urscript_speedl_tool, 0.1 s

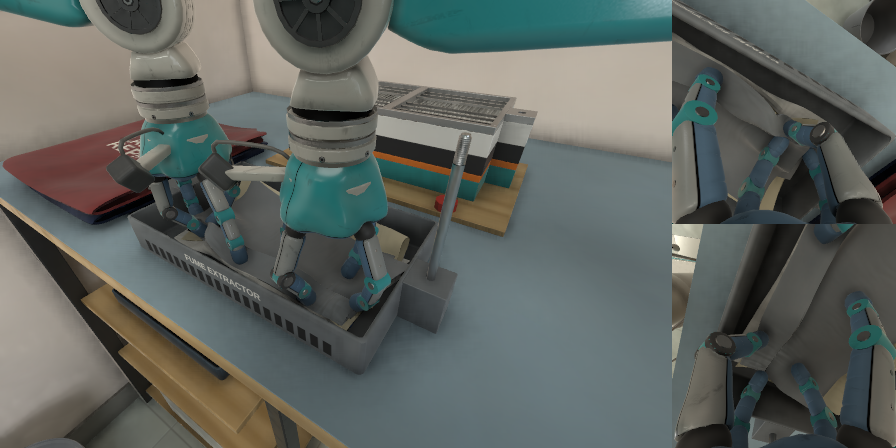R -3 211 208, 0 100 1, 75 0 66, 34, tips 0 -28 123, 75 0 122, 0 19 123, -33 0 123. L -150 212 297, 0 100 -1, -74 0 -67, 0, tips 0 9 124, 75 0 122, 0 -3 117, -36 0 123. Base. Head 12 36. Camera 238, 0 58 81, 100 0 0

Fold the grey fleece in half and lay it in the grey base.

speedl(in_tool([0.012, 0.007, 0.014, 0.00, 0.00, 0.00]), a=5) # right
rq_move(186) # right
set_thumb([0.000, 0.000, 0.000]) # right
set_index([0.000, 0.000, 0.000]) # right
set_middle([0.000, 0.000, 0.000]) # right
set_ring([0.000, 0.000, 0.000]) # right
speedl(in_tool([0.000, 0.000, 0.000, 0.00, 0.00, 0.00]), a=5) # left
rq_move(255) # left
set_thumb([0.000, 0.000, 0.000]) # left
set_index([0.000, 0.000, 0.000]) # left
set_middle([0.000, 0.000, 0.000]) # left
set_ring([0.000, 0.000, 0.000]) # left
set_base([0.000, 0.000, 0.00])
set_head([0.00, 0.00])
